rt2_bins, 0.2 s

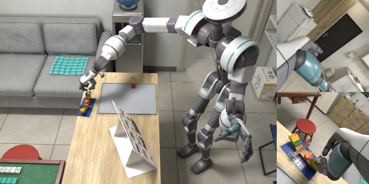R 777 -487 122, -1 0 -100, 94 -35 -1, 0, tips 24 44 133, 27 72 135, 9 54 93. L 541 621 525, 96 21 -16, 22 -98 0, 119, tips 21 14 152, 30 -130 154, 6 -130 154. Base. Camera 1315 1077 1616, -39 -62 -68, -85 53 0

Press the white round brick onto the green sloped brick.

0 128 128 124 128 128 128 255 128 128 128 128 128 128 128 128 128 128 128 128 128 128 128 0 128 128 128 128 128 128 128 128 128 128 128 128
